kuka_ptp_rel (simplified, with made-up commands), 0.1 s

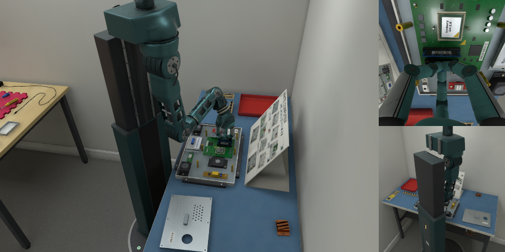R joints -93 3 104 -40 -104 -97, 130 317 57, -2 3 -100, -100 0 2, 0, tips 0 -6 150, 5 3 151, -9 5 151. Torso joints 751. Base. Camera 811 -628 1043, -55 56 -62, 74 67 -5

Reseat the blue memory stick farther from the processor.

PTP_REL {A1 -0.01, A2 -0.04, A3 -0.39, A4 0.06, A5 0.32, A6 0.29}
GRIP(39.1)
